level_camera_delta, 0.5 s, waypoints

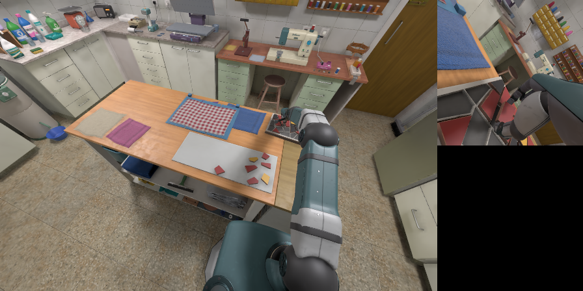R 421 715 736, 22 97 13, 6 -15 99, 24, tips 15 19 124, 16 73 125, 7 43 69. Base. Head 19 53. Camera 772, 0 80 60, 100 0 0

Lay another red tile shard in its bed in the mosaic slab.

R502510501500499499485t501503500i500495499m500500500 B500500500
